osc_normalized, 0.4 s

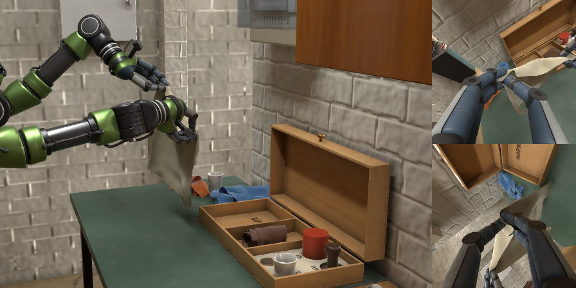R 556 -43 288, 63 57 -52, -65 3 -76, 0, tips 0 -3 146, 12 4 147, -12 5 147. L 527 122 388, 85 -12 -52, -39 -81 -45, 0, tips 0 4 145, 12 -3 147, -12 -2 147. Base. Camera 109 -1396 586, 35 91 -23, 93 -36 0

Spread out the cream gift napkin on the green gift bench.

[-0.017, -0.118, 0.088, -0.178, -0.043, -0.035, 1.00, 0.000, 0.000, 0.000, 0.000, 0.000, 0.000, 0.000, 0.000, 0.000, 0.026, -0.020, -0.064, 0.355, -0.082, -0.259, 1.00, 0.000, 0.000, 0.000, 0.000, 0.000, 0.000, 0.000, 0.000, 0.000, 0.000, 0.000, 0.000]
